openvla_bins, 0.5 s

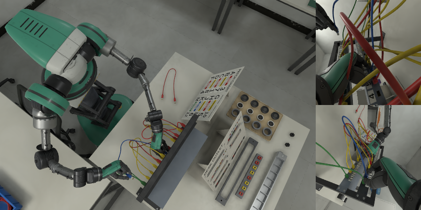R -142 336 954, 71 60 38, 51 -80 31, 1, tips 15 35 125, 16 59 126, 7 45 63, -10 43 56, -22 42 51. L 41 259 1093, 64 65 41, 58 -76 29, 8, tips 15 -31 124, 15 -63 125, 7 -43 74, -10 -40 68, -21 -39 59. Base. Camera 1310, 0 -36 -93

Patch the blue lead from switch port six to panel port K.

180 107 145 133 135 141 1 128 128 128 128 128 128 128 128 128 128 128 128 128 128 128 116 115 121 100 165 113 50 129 128 128 128 128 128 128 128 128 128 128 128 128 128 128 128 128 128
